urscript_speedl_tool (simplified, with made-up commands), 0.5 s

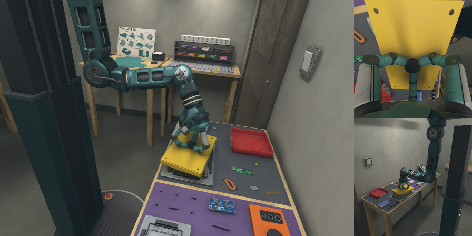R 73 405 538, 0 100 0, -62 0 78, 27, tips 0 -22 135, 18 11 135, -20 11 135. Base. Camera 1305, 3 48 88, 100 -6 0

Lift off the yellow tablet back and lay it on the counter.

speedl(in_tool([0.078, -0.043, -0.001, 0.00, 0.00, 0.69]), a=5)
rq_move(233)
set_thumb([0.000, 0.000, 0.000])
set_index([0.000, 0.000, 0.000])
set_middle([0.000, 0.000, 0.000])
set_base([0.000, 0.000, 0.000])
